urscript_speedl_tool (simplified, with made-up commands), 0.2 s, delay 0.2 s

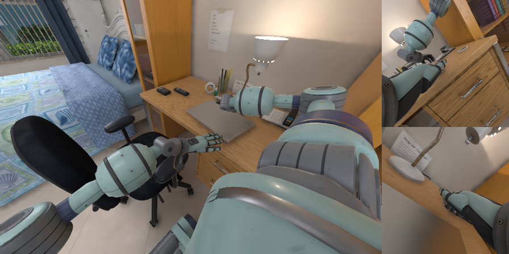R 327 445 599, 40 92 4, 82 -38 43, 0, tips 65 95 80, 23 80 105, 4 85 111, -13 79 106. L 67 470 355, 32 93 19, -80 37 -48, 28, tips 56 -104 74, 26 -140 101, 4 -154 102, -18 -145 97. Camera 1208, 1 65 76, 100 -1 0

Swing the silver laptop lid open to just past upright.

right: speedl(in_tool([0.008, -0.008, 0.022, -0.02, 0.04, -0.13]), a=5)
right: rq_move(254)
right: set_thumb([0.000, 0.000, 0.000])
right: set_index([0.000, 0.000, 0.000])
right: set_middle([0.000, 0.000, 0.000])
right: set_ring([0.000, 0.000, 0.000])
left: speedl(in_tool([-0.002, 0.007, 0.026, 0.00, 0.00, 0.00]), a=5)
left: rq_move(181)
left: set_thumb([0.000, 0.000, 0.000])
left: set_index([0.000, 0.000, 0.000])
left: set_middle([0.000, 0.000, 0.000])
left: set_ring([0.000, 0.000, 0.000])
